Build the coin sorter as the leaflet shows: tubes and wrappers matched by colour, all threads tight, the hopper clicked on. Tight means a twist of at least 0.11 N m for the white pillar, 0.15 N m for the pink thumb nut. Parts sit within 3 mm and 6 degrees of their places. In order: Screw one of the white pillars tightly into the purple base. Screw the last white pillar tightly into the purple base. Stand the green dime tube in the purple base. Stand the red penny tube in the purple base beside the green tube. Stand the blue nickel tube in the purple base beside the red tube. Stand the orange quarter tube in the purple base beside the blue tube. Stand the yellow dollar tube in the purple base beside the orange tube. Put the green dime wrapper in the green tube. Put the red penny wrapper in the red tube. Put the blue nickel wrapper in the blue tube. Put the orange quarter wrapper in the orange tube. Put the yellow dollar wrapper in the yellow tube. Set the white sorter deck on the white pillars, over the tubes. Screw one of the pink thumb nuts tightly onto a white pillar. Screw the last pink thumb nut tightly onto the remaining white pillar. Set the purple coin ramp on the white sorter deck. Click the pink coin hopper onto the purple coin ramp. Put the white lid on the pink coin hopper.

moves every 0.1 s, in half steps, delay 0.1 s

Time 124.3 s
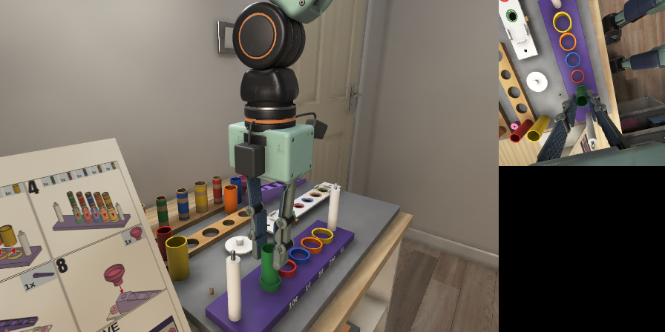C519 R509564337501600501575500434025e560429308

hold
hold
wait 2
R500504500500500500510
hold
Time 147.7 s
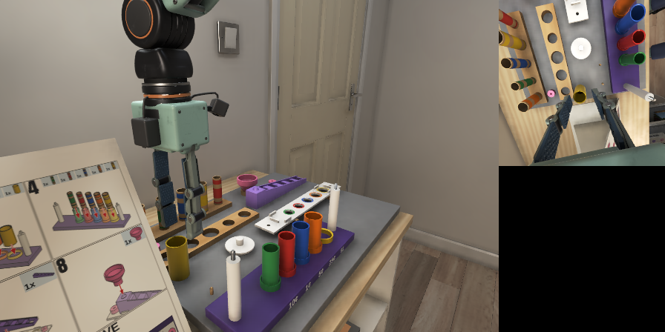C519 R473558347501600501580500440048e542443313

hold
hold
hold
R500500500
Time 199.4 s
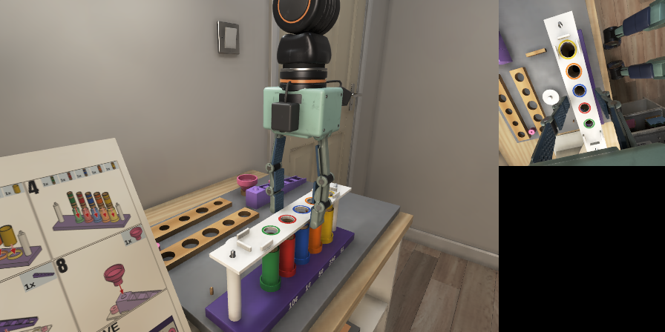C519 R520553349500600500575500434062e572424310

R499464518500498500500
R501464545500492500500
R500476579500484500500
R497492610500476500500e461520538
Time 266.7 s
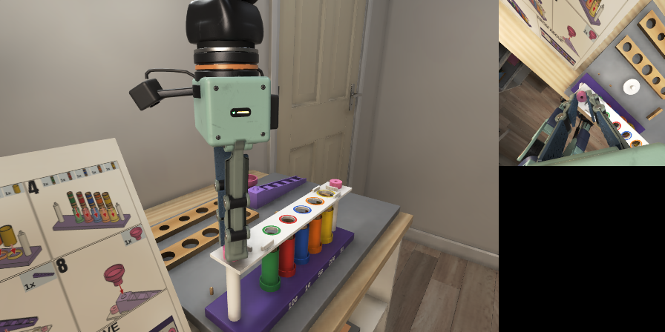C519 R496549323500600499480501598022e558431282

R496504500500590500500
R497506501500566500510e485518466
R497506501500538500509
hold
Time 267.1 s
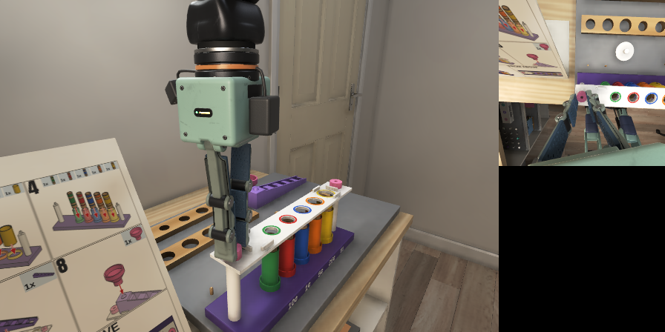C519 R496549322500600500545500589022e555435275

R500504500
R500504500500494500500
R500504500500470500500
R500504500500440500500
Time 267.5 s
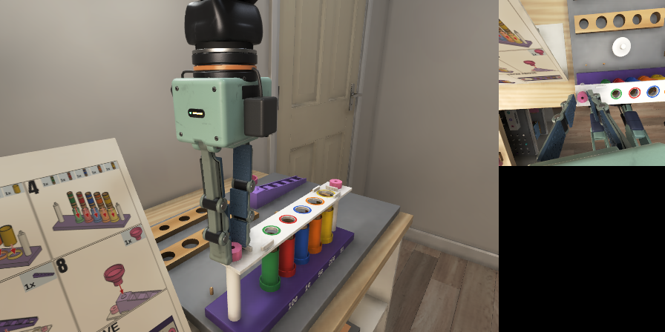C519 R496549322500600500551500586030e555436273

R499502502499410502500
R498502499499390502500
R498502499499380502500
R498502499499378502500
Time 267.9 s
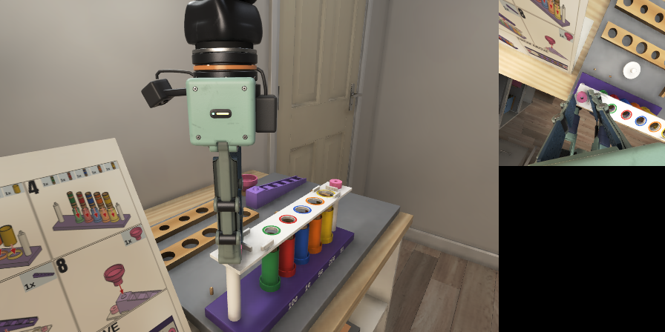C519 R496549322500600500504500600031e557432280

R500500500499380502500
R502498501501380503500
R500498500501380503500
R500498500500380500500e507494523
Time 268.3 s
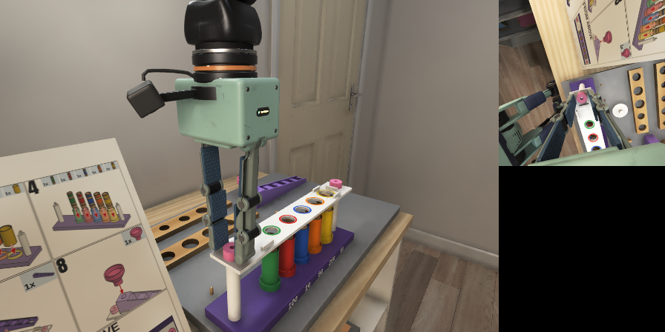C519 R496549322500600500418500557031e560429288

R500498500500382500500
R500500500500384500500
R501500503500382500500
R499500502500382500500
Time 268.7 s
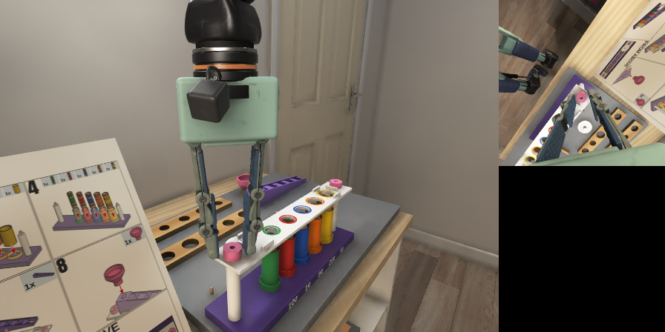C519 R496549322500600500404500471031e562428293

R500500500499382502500
R500498500499382502500
R500498500502384501500
R500500500502382501500
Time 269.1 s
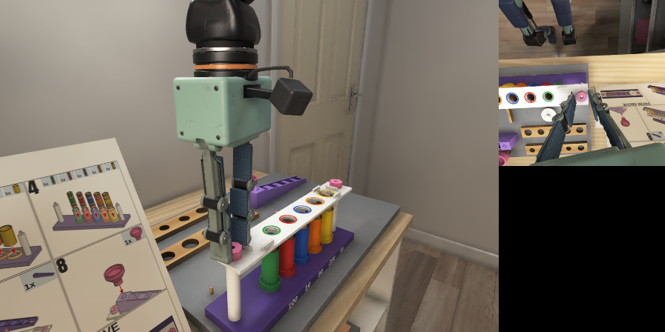C519 R496549322500600499461499408031e563427299

R500502500500382500500e502500513
R500500500500382500500
R500500500500380500500
R502500501500382500500
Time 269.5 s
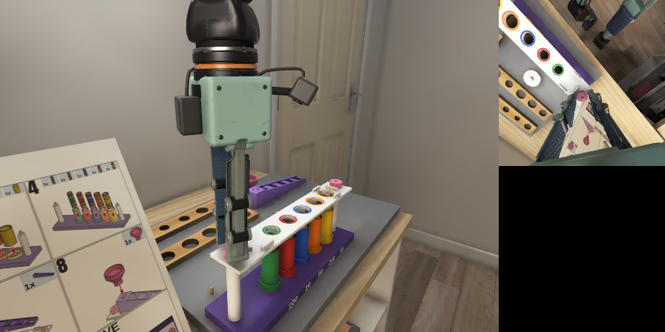C519 R496549322500600500547500411031e564427302

R500500500500380500500
R500500500500380500500
R499500502502384501500
R499500502502384501500
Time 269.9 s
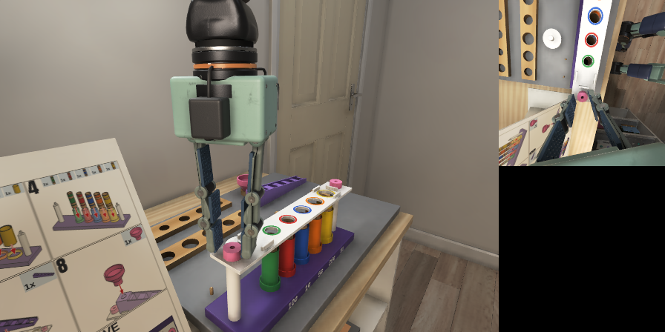C519 R496549322500600500598500480031e565427306

R500500500500380500500
R500500500500386500500e503500511
R500500500500404500500
R501500498500430500487
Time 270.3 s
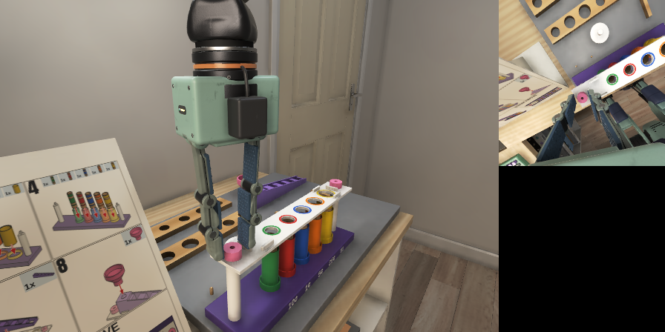C519 R496549323500600500578500562031e566427309

R500500500500460500500
hold
hold
hold
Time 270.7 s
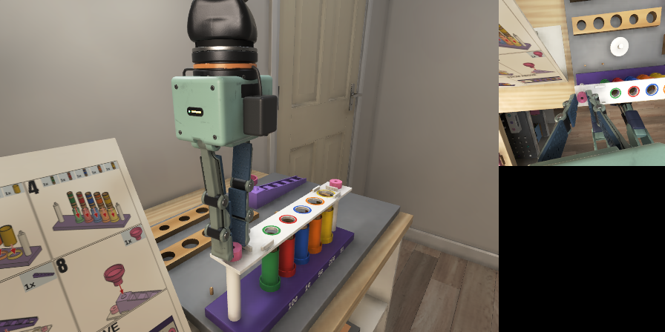C519 R496549322500600500553500585022e566427311

R502500501500500500494
hold
hold
hold
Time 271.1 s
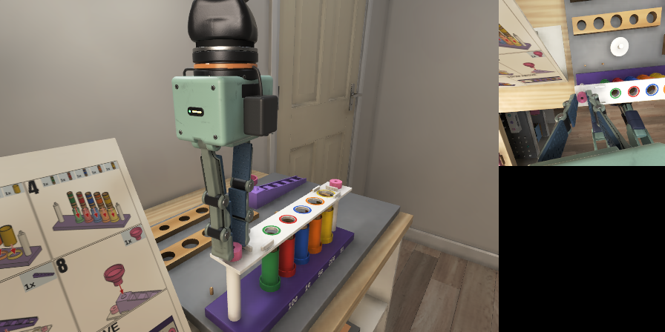C519 R496549322500600500553500585022e566427311

R500500500500528500500
R500500500500558500500
R500500500500584500500
R500500500500600500500
